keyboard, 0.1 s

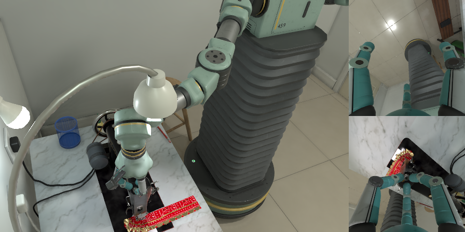R -60 727 492, 0 100 0, -51 0 86, 14, tips 0 -16 144, 12 7 143, -13 7 143. L 602 473 700, 0 100 0, -91 0 -41, 142, tips 0 82 147, 71 -41 147, -71 -41 147. Camera 923, 5 68 73, 100 -7 0

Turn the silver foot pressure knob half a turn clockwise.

R> z13
